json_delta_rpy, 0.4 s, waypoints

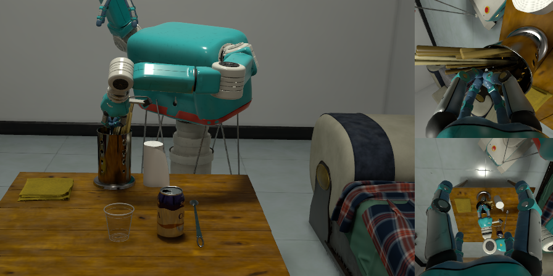R 416 48 1031, 0 0 -100, 0 100 0, 126, tips 0 -73 123, 72 0 123, 0 72 123, -72 0 123. L 519 140 750, -31 -54 -78, -20 84 -50, 4, tips 0 7 121, 11 0 124, 0 -11 124, -8 0 122. Camera 1602 1402 1185, -74 -61 -28, -65 76 4

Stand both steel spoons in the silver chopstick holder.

{"right": {"position": {"x": 0.1, "y": 0.1, "z": -0.2}}, "left": {"position": {"x": 0.3, "y": 0.5, "z": -6.5}, "rotation": {"roll": 0.0, "pitch": 0.0, "yaw": 0.1}, "grip": 0.00, "thumb": {"thumb_x": 0.0, "thumb_y": -1.6, "thumb_z": -0.9}, "index": {"index_x": -7.7, "index_y": 0.0, "index_z": -3.9}, "middle": {"middle_x": 0.0, "middle_y": 7.3, "middle_z": -3.7}, "ring": {"ring_x": 3.0, "ring_y": 0.0, "ring_z": -1.5}}}
